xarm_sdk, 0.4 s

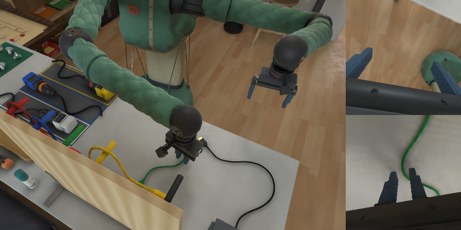R 765 429 28, 0 0 -100, -31 -95 0, 22. L 491 647 121, 0 0 -100, 0 -100 0, 110. Camera 1127 525 743, -58 -21 -79, -35 94 0
right.set_servo_cartesian([764.6, 428.6, 28.4, 179.8, 0.1, -18.3])
right.set_gripper_position(171)
left.set_servo_cartesian([491.2, 646.5, 120.9, 179.9, 0.1, 0.1])
left.set_gripper_position(850)

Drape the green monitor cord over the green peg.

right.set_servo_cartesian([765.5, 428.3, 11.7, 180.0, 0.0, -18.5])
left.set_servo_cartesian([491.1, 646.5, 121.0, 180.0, 0.0, 0.1])
